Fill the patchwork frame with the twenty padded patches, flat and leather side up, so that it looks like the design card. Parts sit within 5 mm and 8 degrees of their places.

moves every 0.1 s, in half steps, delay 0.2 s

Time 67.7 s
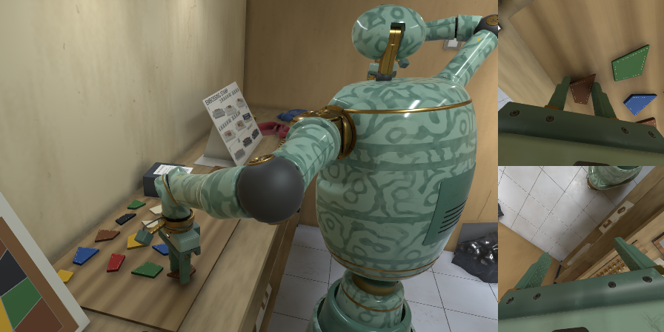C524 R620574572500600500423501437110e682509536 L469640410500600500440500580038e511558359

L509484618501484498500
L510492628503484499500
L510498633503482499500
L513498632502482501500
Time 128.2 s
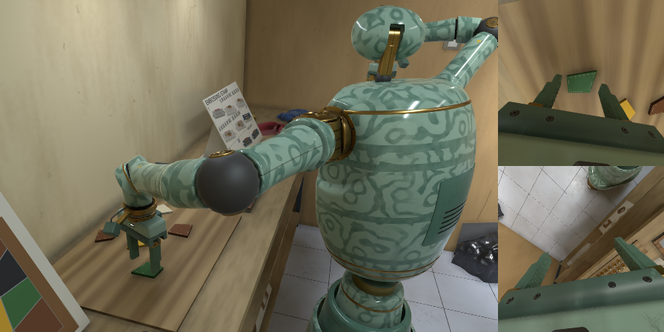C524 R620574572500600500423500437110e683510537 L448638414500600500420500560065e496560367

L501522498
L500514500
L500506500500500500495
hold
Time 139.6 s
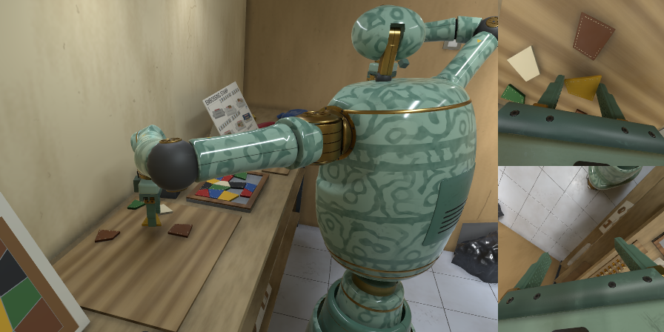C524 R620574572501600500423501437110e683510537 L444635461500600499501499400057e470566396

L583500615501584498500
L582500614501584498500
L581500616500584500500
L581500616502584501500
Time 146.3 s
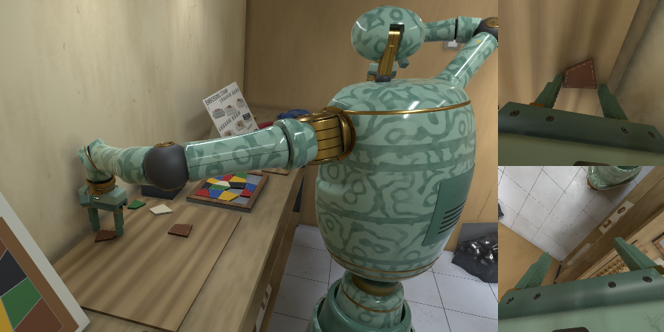C524 R620574572500600500423500437110e683511537 L412644452501600500404501527063e466573408

L500500500500500500495
hold
L500496500500500500495
L500488500
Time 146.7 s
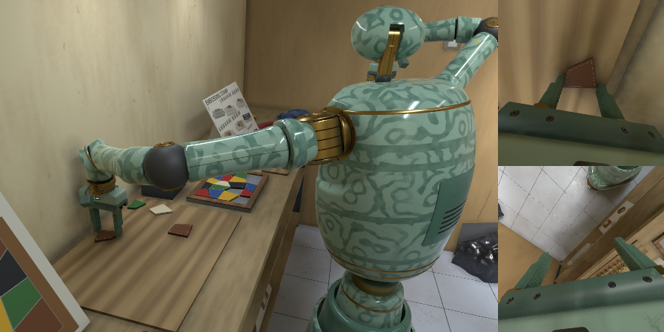C524 R620574572500600500423500437110e683511537 L412644453501600500404501527055e466573408

L502478501499502502495
L512470507499516502500
L526466519500532500500
L542470532501552498500
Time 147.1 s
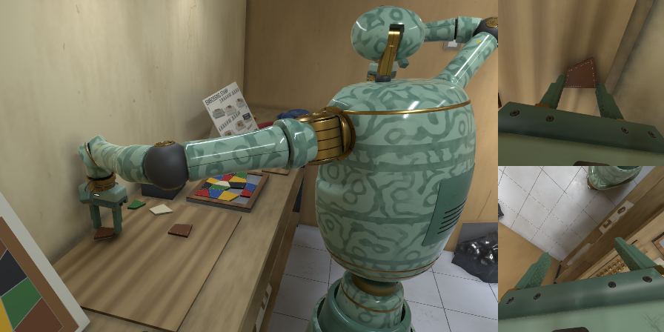C524 R620574572500600500423501437110e683511537 L412641453500600499404500529054e466572408

L556474544501570498500
L568484550500584500500
L574492553500588500500
L574498556500592500500
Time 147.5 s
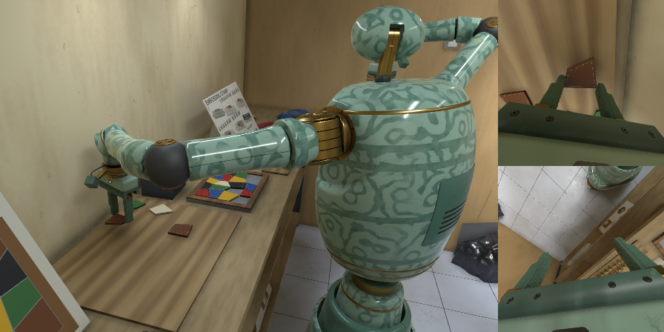C524 R620574572501600500423501437110e683510537 L422635460500600500424500565054e466571405

L573498558499592497500e495500518
L574500556499592497500
L574498556501592498500
L574500556500592500500
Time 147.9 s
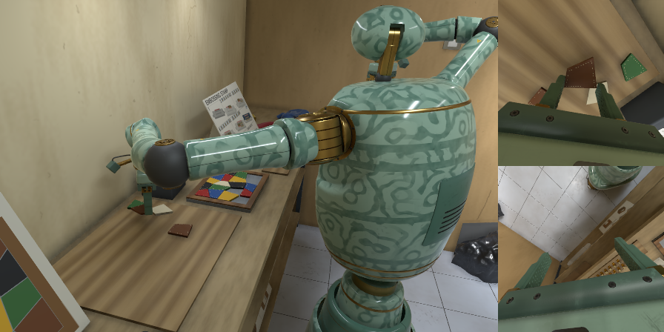C524 R620574572501600500423501437110e683510537 L437635472500600499481501598054e466571407

L573500558500590500500
L574500556501592498500
L574498556501592498500
L574498556500592500500
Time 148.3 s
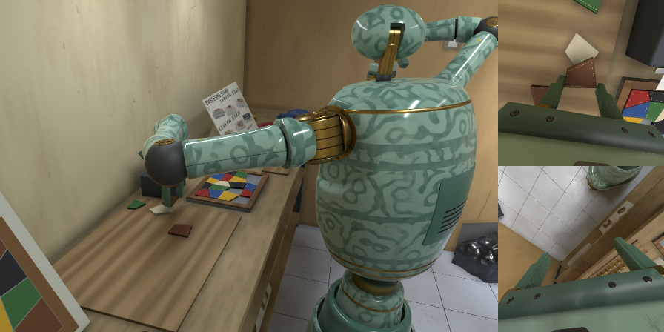C524 R620574572501600500423501437110e683510537 L452635484499600499546501589054e465573413

L574500556500592500500e493512555
L574500556501592498500
L574498556501592498500
L574498556500592500500
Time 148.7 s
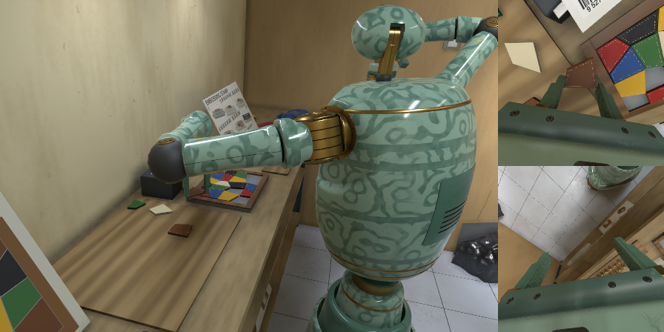C524 R620574572501600500423501437110e683510537 L468635496499600499591501540054e463577423

L574500556500590500500
L570506551500584500500
L561512547501576498500
L547516535501560498500
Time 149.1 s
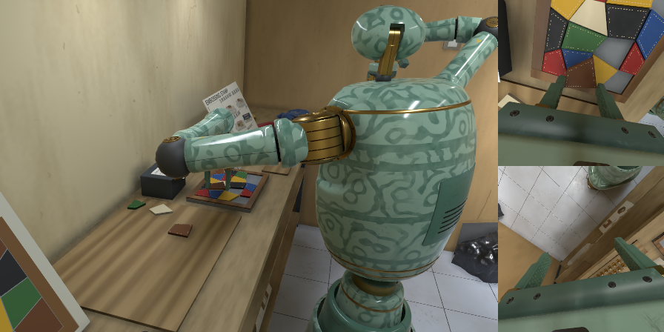C524 R620574572501600500423501437110e683510537 L483635508499600499597500476054e463580437

L536518526500544500500
L521516516502526501500
L511512508502514501500
L505506503500506500500
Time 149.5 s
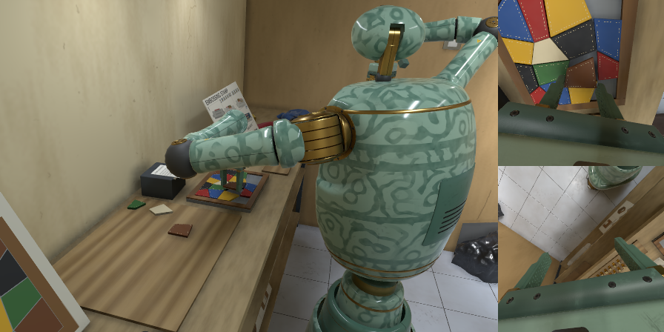C524 R620574572501600500423501437110e683510537 L492639515499600499580500440054e466585448

hold
hold
hold
L498502499
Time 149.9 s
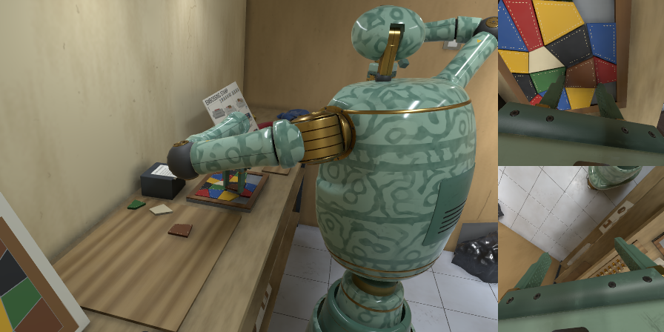C524 R620574572500600500423500437110e683510537 L493640516499600499577500436054e467587449

L498504499
L500508500
L500508500
L500506500
L501504498500500500510
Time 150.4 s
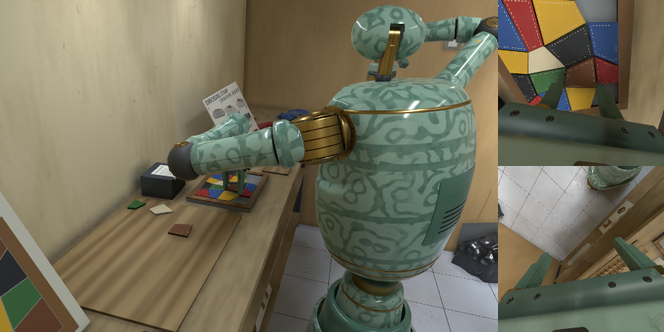C524 R620574572500600500423500437110e683510537 L493641516499600499577500436054e467588449

L503500499500500500508
hold
L500498500
hold
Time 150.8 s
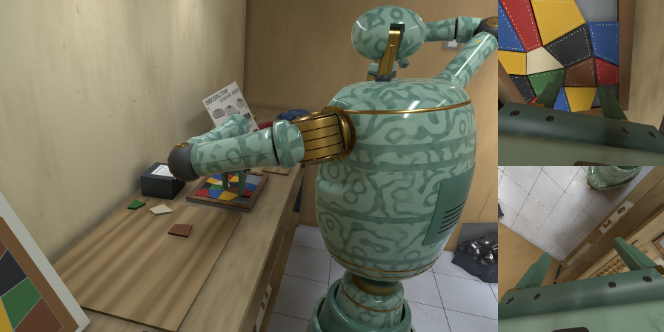C524 R620574572500600500423500437110e683510537 L493642516499600499577500436062e467588449

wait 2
L500490500
L499480497500498500500
L493472483500484500500
L484470466500466500500
L472474442500444500500
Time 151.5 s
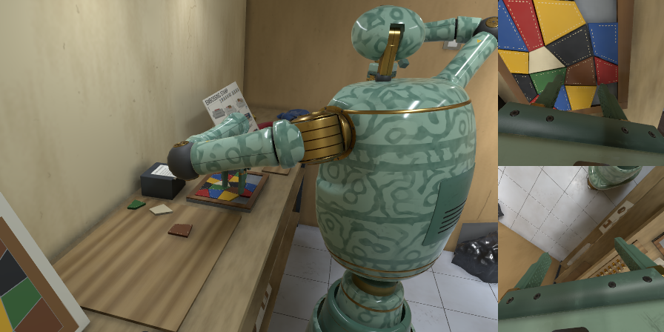C524 R620574572500600500423500437110e683510537 L492640515500600499577500437062e467587449

L461480425500426500500
L455486410500410500500
L454492405500404500506
L453498402500402500500
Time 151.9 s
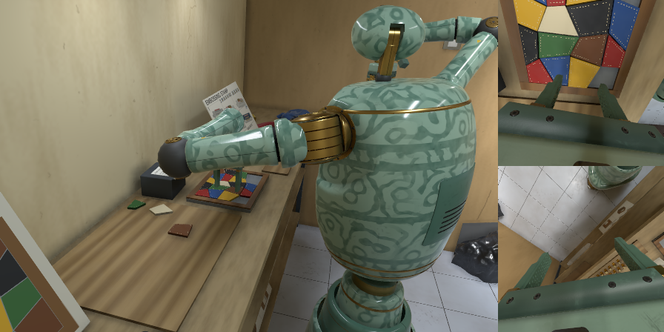C524 R620574572500600500423500437110e683510537 L487635505499600500595500470062e464581437

L452500399498400499500
L451500401498400499500
L452502404500402500500
L457506411500410500500
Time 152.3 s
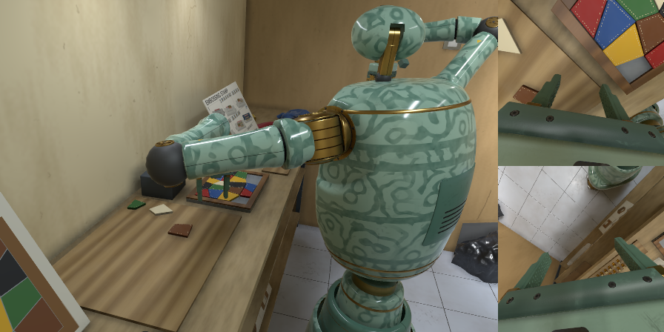C524 R620574572500600500423500437110e683510537 L478634485499600500592501539068e464575414

L462510418498418499500
L469514436498436499500
L476516451500452500500
L487512470499472502500
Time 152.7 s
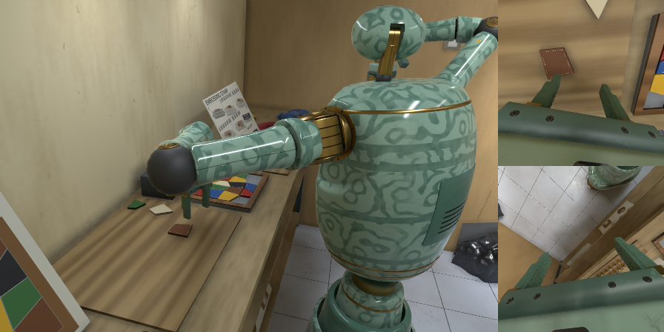C524 R620574572500600500423500437110e683510537 L469635466500600500548500587068e471569395

L492508485499486502500
L497504494500494500500
hold
hold
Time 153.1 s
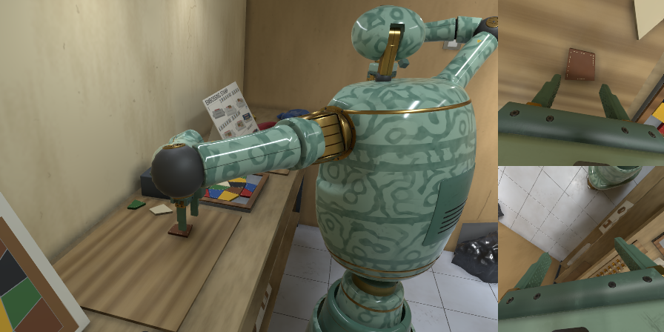C524 R620574572500600500423500437110e683510537 L465638459500600500525500597068e474567389

hold
hold
hold
L502500501
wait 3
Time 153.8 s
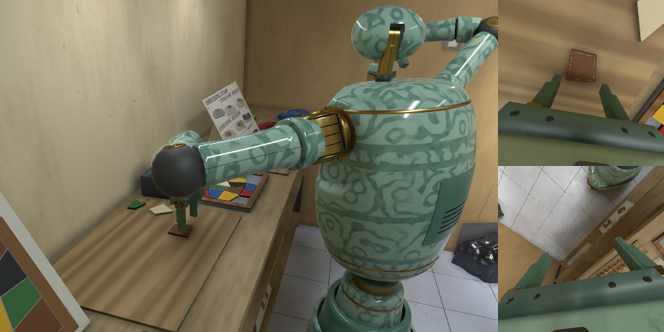C524 R620574572500600500423500437110e683510537 L465638458500600500525500597068e474566389

L500512500
L500524500
L500528500
L500522500
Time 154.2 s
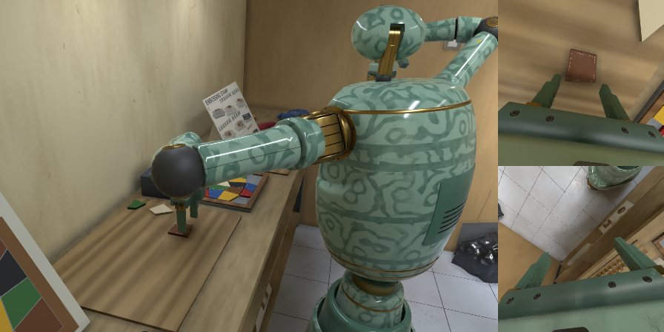C524 R620574572500600500423500437110e683510537 L465640459500600500525500597068e474567390

L500514500
L500506500500500500495
hold
L500500500500500500495
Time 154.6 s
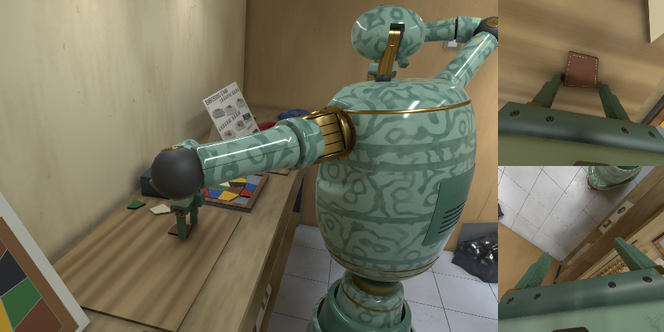C524 R620574572500600500423500437110e683510537 L465644459500600500525500597067e473568391

hold
L500498500500500500495
hold
hold
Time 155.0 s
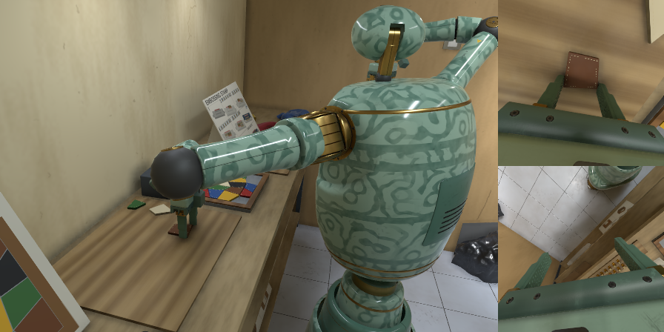C524 R620574572500600500423500437110e683510537 L465644459500600499525500597056e473568391

L501488498500500500495
L502478501500498500500
L508470515500484500500
L516468534500466500500
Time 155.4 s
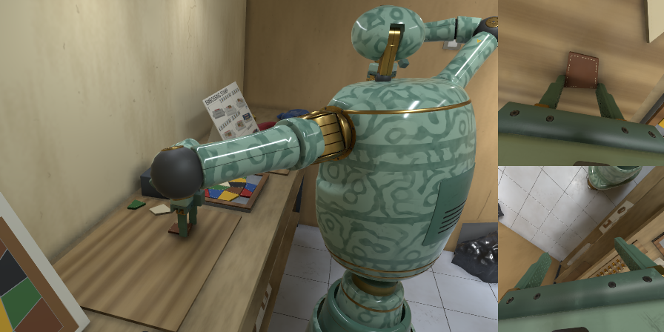C524 R620574572500600500423500437110e683510537 L465643459500600500525500597054e473568391

L526470557500442500500
L536476576500424500500
L542484591498410499500e461518593
L544490599500402500500e464514605
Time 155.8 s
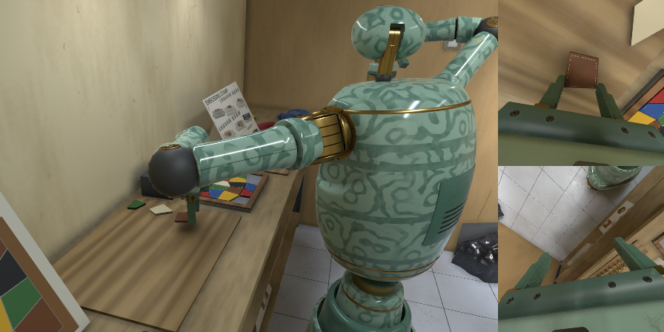C524 R620574572500600500423501437110e683510537 L469637467500600500494500600054e471569395

L546496600500400500500
L549498599500398500500
L547498598502398501500
L546498600502398501500
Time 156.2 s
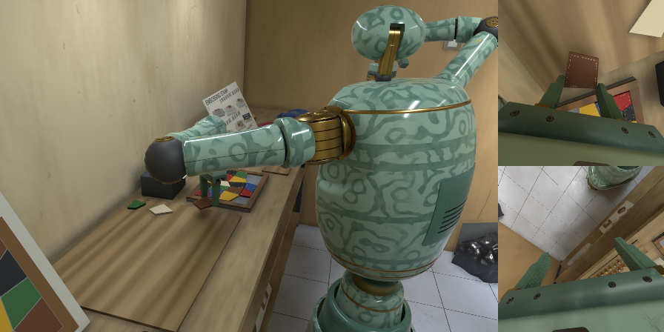C524 R620574572501600500423501437110e683510537 L478635488500600499432501573054e464573415

L548500601503398499500
L546498600503398499500
L546498600503400499500
L546498600502398501500
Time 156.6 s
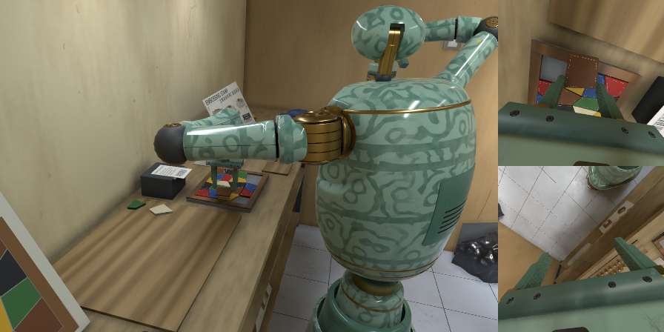C524 R620574572501600500423501437110e683510537 L487635509500600499400500509054e462573439

L547500598500398500500
L545500597503400499500
L542506591503408499500
L538512582503416499500
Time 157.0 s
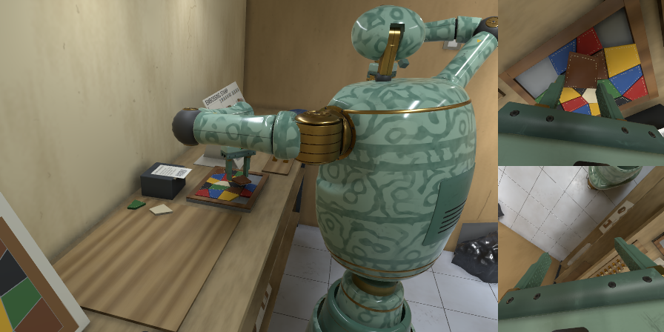C524 R620574572501600500423501437110e683510537 L497635529499600498420498440054e468570463

L529516564502434501500
L523518546502450501500
L514516528503468499500
L506512514503484499500
